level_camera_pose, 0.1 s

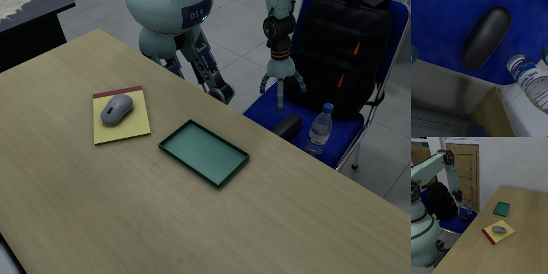R 231 779 923, 13 98 -14, 73 -19 -65, 142, tips 0 -82 146, 71 41 147, -71 41 147. Camera 1409, -3 73 69, 100 4 0
R558695481513598486573481435142t500500500i500500500m500500500

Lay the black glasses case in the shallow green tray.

R563706482516598485571478433142m500500499
